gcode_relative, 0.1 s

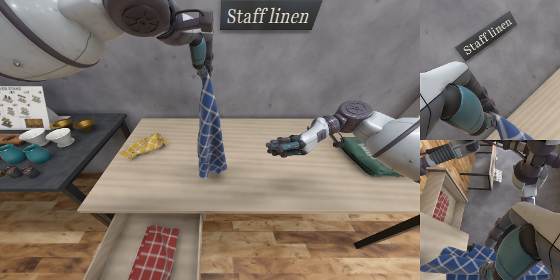R 592 -243 1099, 41 75 -51, -83 55 13, 32, tips 21 32 154, 30 84 155, 6 84 155. L 652 15 1340, 40 -14 -91, -85 31 -42, 0, tips 22 -49 153, 30 -62 155, 10 -59 154. Base. Head 0 40. Camera 198 0 1458, 76 0 -64, 0 -100 0

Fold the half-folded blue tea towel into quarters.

T1 G91 G1 X0.3 Y0.0 Z-0.6 A1.1 B3.1 C-1.4 S32.2
T2 G91 G1 X-1.2 Y0.5 Z0.5 A0.1 B0.0 C-2.5 S0.4
